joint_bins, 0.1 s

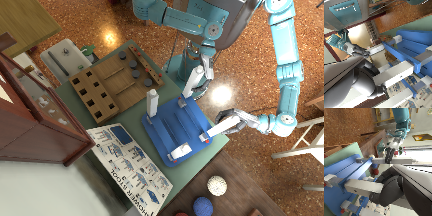R joints 94 -3 -92 100 34 -83 32, 482 116 1025, 58 -32 -75, 49 87 0, 26, tips 15 26 124, 20 66 125, 4 67 125. L joints 45 48 -19 74 119 -75 -147, 588 301 1021, 80 -48 -37, 51 86 0, 26, tips 15 -27 124, 20 -67 125, 4 -67 125. Torso joints 308. Base. Camera 873 133 1732, -31 -10 -95, -50 86 7

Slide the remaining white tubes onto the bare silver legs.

128 128 128 128 128 128 128 29 128 128 128 128 128 128 128 128 128 128 128 128 128 128 128 128 28 128 128 128 128 128 128 128 128 128 128 128 128 128
